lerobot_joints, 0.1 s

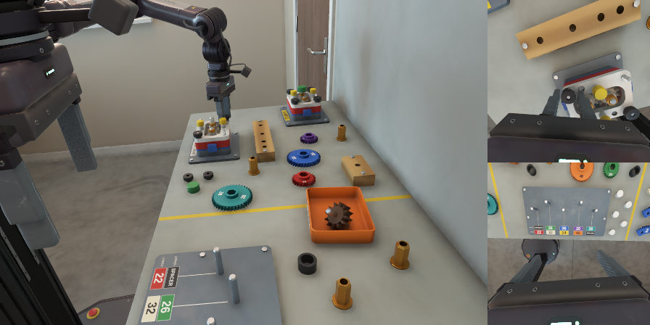R joints 14 136 -9 117 -74 43 113, 340 -437 313, 0 0 -100, 0 -100 0, 110. L joints 101 48 -115 88 -74 8 100, 524 290 84, 0 0 -100, -50 -87 0, 34. Torso joints 769. Base. Camera 483 -712 470, 8 87 -49, 99 -14 -9
{"right_j1.pos": 14.2, "right_j2.pos": 135.9, "right_j3.pos": -9.4, "right_j4.pos": 117.0, "right_j5.pos": -74.2, "right_j6.pos": 42.9, "right_j7.pos": 113.3, "right_grip.pos": 100, "left_j1.pos": 101.1, "left_j2.pos": 47.6, "left_j3.pos": -114.5, "left_j4.pos": 87.7, "left_j5.pos": -73.9, "left_j6.pos": 8.2, "left_j7.pos": 100.0, "left_grip.pos": 31, "t1.pos": 769.5, "forward.pos": 0.0, "left.pos": 0.0, "turn_left.pos": 0.0}

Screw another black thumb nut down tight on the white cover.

{"right_j1.pos": 14.2, "right_j2.pos": 136.0, "right_j3.pos": -9.3, "right_j4.pos": 116.9, "right_j5.pos": -74.3, "right_j6.pos": 43.0, "right_j7.pos": 113.2, "right_grip.pos": 100, "left_j1.pos": 101.9, "left_j2.pos": 47.4, "left_j3.pos": -115.6, "left_j4.pos": 87.7, "left_j5.pos": -73.4, "left_j6.pos": 8.8, "left_j7.pos": 129.3, "left_grip.pos": 31, "t1.pos": 768.6, "forward.pos": 0.0, "left.pos": -0.1, "turn_left.pos": 0.0}
